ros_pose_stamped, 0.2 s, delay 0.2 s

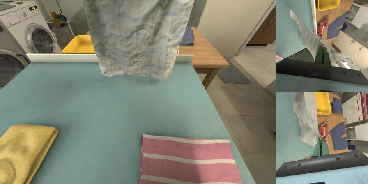R 619 -129 1138, 58 32 -75, 79 1 61, 2. L 620 131 1136, 53 -50 -68, 72 -16 67, 2. Base. Head 0 48. Camera 239 0 1148, 67 0 -74, 0 -100 0
right_pose: {position: {x: 0.6190, y: -0.1291, z: 1.1379}, orientation: {x: 0.623, y: 0.699, z: 0.331, w: 0.118}}
right_gripper: {position: 0.0018}
left_pose: {position: {x: 0.6198, y: 0.1306, z: 1.1362}, orientation: {x: 0.757, y: 0.519, z: 0.082, w: 0.389}}
left_gripper: {position: 0.0018}
base: {forward: 0.0000, left: 0.0000, turn_left: 0.000}
head: {pan: 0.000, tilt: 0.839}

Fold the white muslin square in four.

right_pose: {position: {x: 0.6666, y: -0.1289, z: 1.1352}, orientation: {x: 0.622, y: 0.698, z: 0.333, w: 0.120}}
right_gripper: {position: 0.0000}
left_pose: {position: {x: 0.6667, y: 0.1316, z: 1.1351}, orientation: {x: 0.754, y: 0.521, z: 0.086, w: 0.391}}
left_gripper: {position: 0.0000}
